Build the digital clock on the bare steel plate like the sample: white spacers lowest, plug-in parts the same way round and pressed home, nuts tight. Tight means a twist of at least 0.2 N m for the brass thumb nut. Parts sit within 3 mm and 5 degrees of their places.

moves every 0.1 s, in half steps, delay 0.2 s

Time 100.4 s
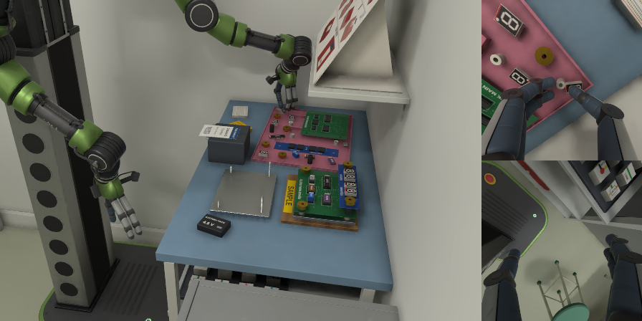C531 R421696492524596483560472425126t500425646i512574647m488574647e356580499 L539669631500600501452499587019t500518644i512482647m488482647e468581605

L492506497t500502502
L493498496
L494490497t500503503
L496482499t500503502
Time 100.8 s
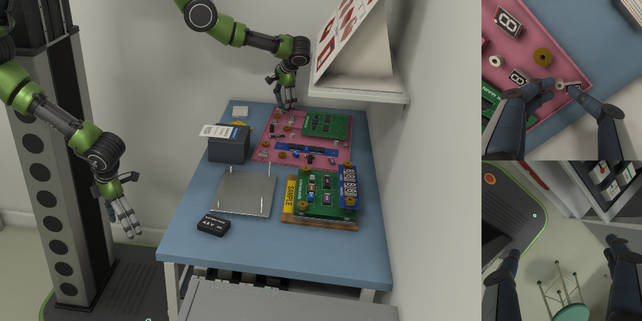C531 R421697492523596483560472425126t500425646i512574647m488574647e356580499 L539669631500600501452499588019t500518645i512482647m488482647e467582605

L496474501t500502501
L497476500t500500499
L497484500t500499499
hold
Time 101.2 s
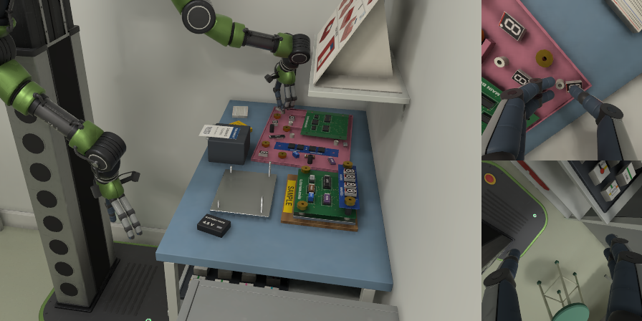C531 R421696492523596483560472425126t500425646i512574647m488574647e356580499 L538666630500600500452500588022t500521646i512482647m488482647e465583605

hold
hold
hold
hold
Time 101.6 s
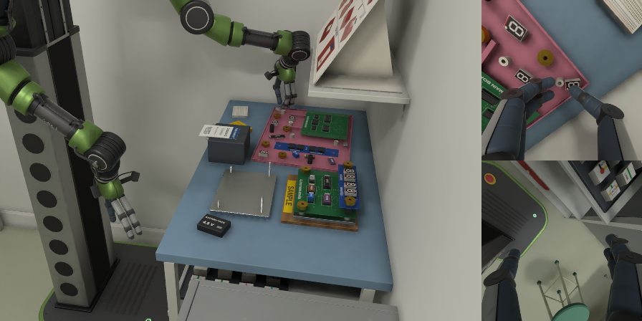C531 R421697492523596483560472425126t500425646i512574647m488574647e356580499 L538665630500600500452500588021t500520646i512482647m488482647e465583605

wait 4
L499508499500492500500t500497499i500502499m500502499
L499518499500484500500t500490497i500507498m500507498
L499528499500482500500t500495498i500503499m500503499
L499530499500484500500t500490496i500508498m500508498
L499526499t500505502i500497501m500497501
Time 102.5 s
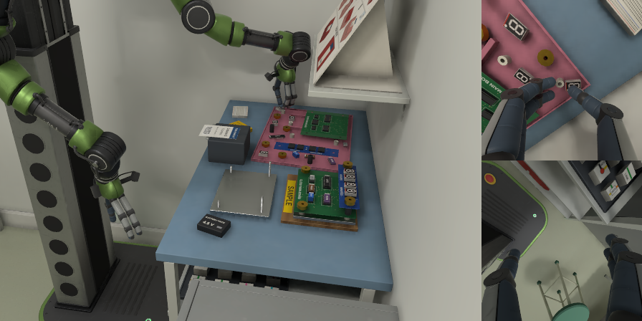C531 R421697492523596483560472425126t500425646i512574647m488574647e356580499 L539667630500600500447500585012t500514644i512485645m488485645e468582605

L497518500
Lt500510505
L497516500t500510505i500498501m500498501
Lt500511505
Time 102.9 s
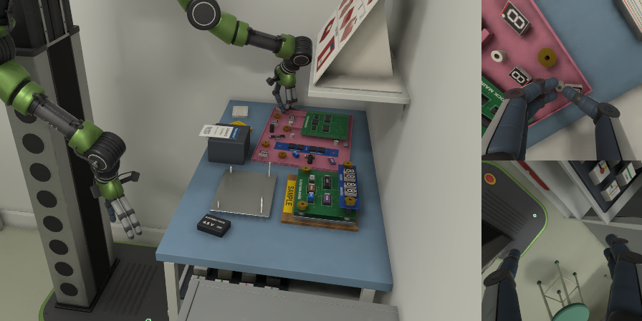C531 R421697492524596483560472425126t500425646i512574647m488574647e356580499 L539670630500600501443500582010t500511642i512484646m488484646e470580606

Lt500512505
Lt500513505
Lt500514505
L500502503500500500500t500515506
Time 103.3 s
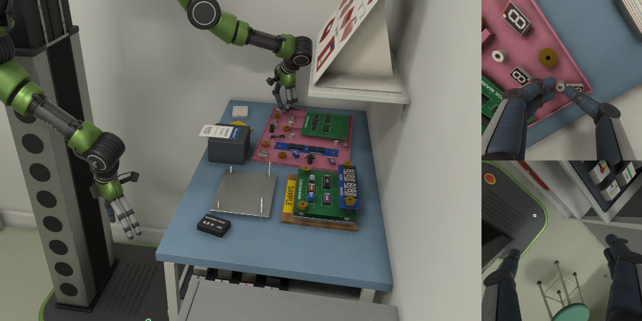C531 R421697492524596483560472425126t500425646i512574647m488574647e356580499 L539669630500600501443499582013t500513643i512483647m488483647e471580606

L500502503t500516506
Lt500515505
hold
hold
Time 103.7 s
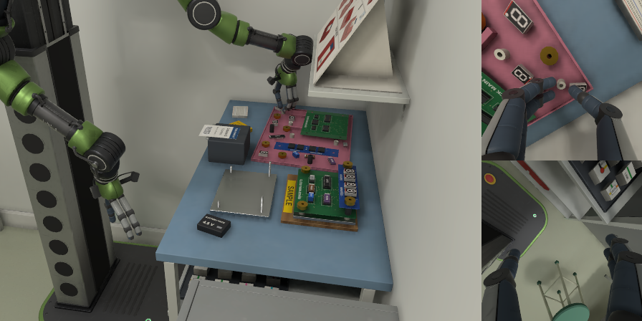C531 R421697492523596483560472425126t500425646i512574647m488574647e356580499 L540668630500600502442499582021t500521647i512483647m488483647e471580606

Lt500508502
L499500501500500500500t500507501
Lt500506501
Lt500505501
Lt500502500
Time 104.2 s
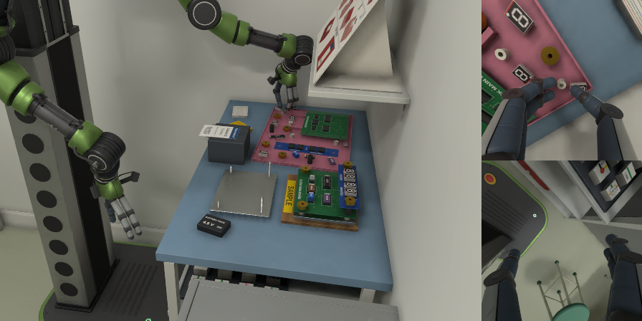C531 R421697492523596483560472425126t500425646i512574647m488574647e356580499 L540668630499600502442498582024t500524647i512483647m488483647e471580606

Lt500499500
Lt500498499
L497498500500500500500t500497499
Lt500496499
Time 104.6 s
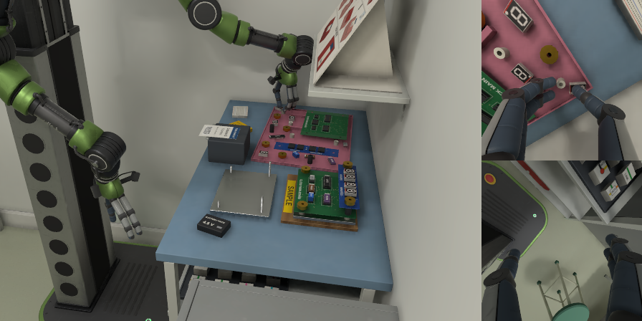C531 R421696492523596483560472425126t500425646i512574647m488574647e356580499 L540668630499600502442498582024t500524647i512483647m488483647e471580606

Lt500496499
Lt500496499
L499498499t500499499i500498500m500498500
L496508499499500499500
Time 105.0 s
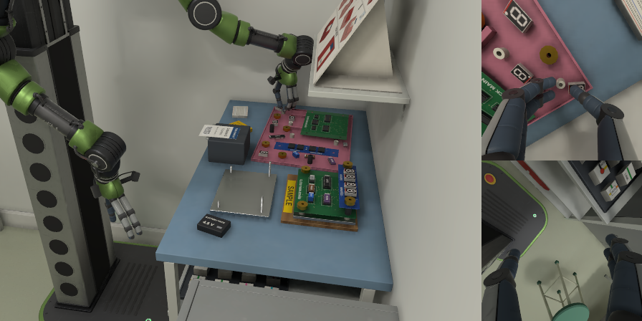C531 R421696492523596483560472425126t500425646i512574647m488574647e356580499 L540668630499600502442498582019t500519646i512483647m488483647e471580606

L492520500496502499500i500499500m500499500
L490520501
hold
L493512499
L494506497t500502502
